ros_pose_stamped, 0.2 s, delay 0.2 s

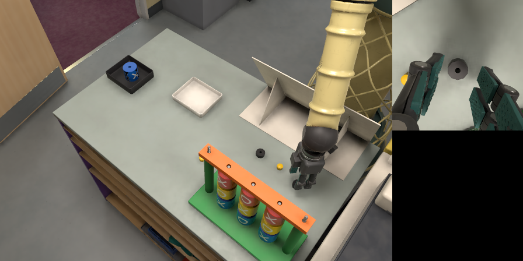R 818 -51 62, 0 0 -100, 80 60 0, 46. Camera 1402 -37 1045, -48 -32 -82, -52 85 -3
pose: {position: {x: 0.8179, y: -0.0515, z: 0.0619}, orientation: {x: -0.449, y: -0.894, z: 0.000, w: 0.001}}
gripper: {position: 0.0458}

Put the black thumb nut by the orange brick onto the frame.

pose: {position: {x: 0.8180, y: -0.0521, z: 0.0420}, orientation: {x: -0.449, y: -0.893, z: 0.000, w: 0.001}}
